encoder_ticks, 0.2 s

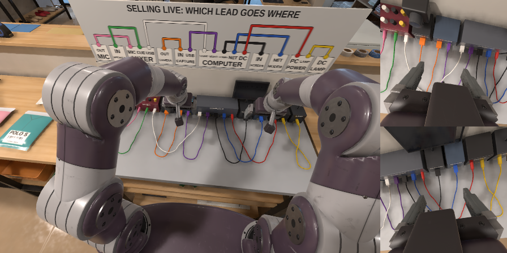R joints 5 3 23 103 5 27 -9, 494 -219 144, 41 0 -91, 0 -100 0, 94. L joints -15 5 22 101 -13 28 25, 494 96 145, 42 -1 -91, 0 -100 1, 94. Torso joints 642. Base. Camera 17 8 651, 61 7 -79, 11 -99 0
2105,2086,2305,3218,2100,2357,1948,94,1877,2104,2300,3199,1905,2367,2329,94,642,0,0,2048

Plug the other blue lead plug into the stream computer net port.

2084,2026,2306,3266,2095,2345,1967,94,1959,2032,2298,3268,1965,2346,2201,94,642,0,0,2048
